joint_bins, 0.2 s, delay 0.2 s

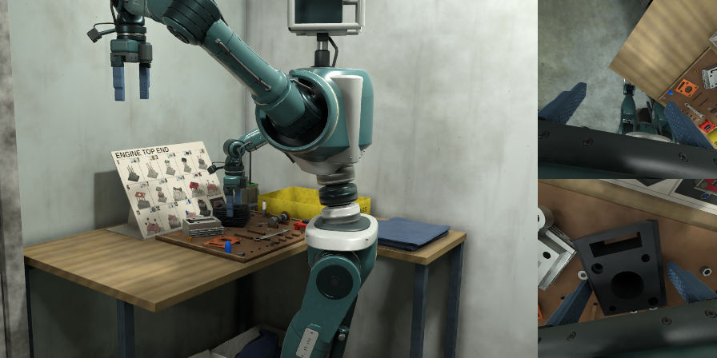R joints 69 74 -97 109 -105 67 35, 370 -367 882, 0 0 -100, 7 -100 0, 106. L joints 141 43 -117 93 126 -98 44, 430 231 1283, 0 0 -100, 0 -100 0, 110. Torso joints 479. Base. Camera -190 1443 1330, 23 -96 -18, -97 -24 2

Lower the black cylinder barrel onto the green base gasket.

128 128 128 128 128 128 128 245 128 128 128 128 128 128 128 255 128 128 128 128
